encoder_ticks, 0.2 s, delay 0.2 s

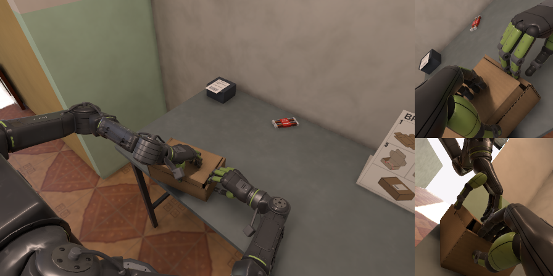R joints 40 40 -44 59 143 -81 -101, 485 -173 74, 1 76 -65, 1 65 76, 23, tips 15 28 125, 21 64 125, 3 66 125, -12 66 122, -27 68 109. L joints 68 7 -84 102 28 -92 81, 461 -83 103, 8 -1 -100, -99 14 -8, 67, tips 16 -7 125, 22 -88 125, 4 -89 125, -12 -81 122, -27 -83 109. Torso joints 396. Base. Camera 92 -444 759, 57 44 -70, 61 -79 0
2503,2500,1548,2722,3674,1126,897,23,15,28,125,21,64,125,3,66,125,-12,66,122,-27,68,109,2823,2132,1095,3207,2364,1006,2965,67,16,-7,125,22,-88,125,4,-89,125,-12,-81,122,-27,-83,109,396,0,0,2048

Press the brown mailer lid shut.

2502,2496,1537,2710,3659,1132,901,8,15,27,125,21,61,124,5,47,118,-12,66,122,-27,69,109,2819,2122,1112,3157,2436,1018,2932,71,15,-4,125,21,-89,125,4,-91,125,-12,-90,122,-27,-92,108,395,0,0,2048
